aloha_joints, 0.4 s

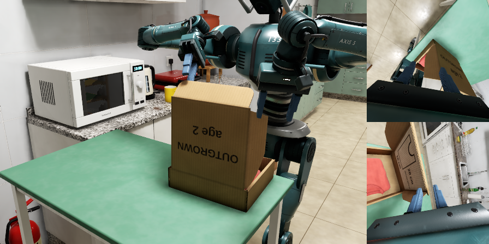R joints 98 38 -80 124 62 -71 -16, 468 -23 360, 65 40 -64, 65 14 75, 27. L joints 103 52 -92 82 115 -100 72, 479 273 304, -18 -25 -95, 62 -78 9, 60. Torso joints 488. Base. Camera 1154 627 528, -68 -66 -32, -70 71 0
[1.805, 0.901, -1.609, 1.433, 2.013, -1.754, 1.256, 0.55, 1.713, 0.655, -1.393, 2.168, 1.074, -1.247, -0.285, 0.25, 0.488, 0.000, 0.000, 0.000]

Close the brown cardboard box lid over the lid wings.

[1.798, 0.854, -1.640, 1.334, 2.092, -1.788, 1.268, 0.54, 1.699, 0.719, -1.329, 2.016, 1.360, -1.239, -0.401, 0.14, 0.486, 0.000, 0.000, 0.000]
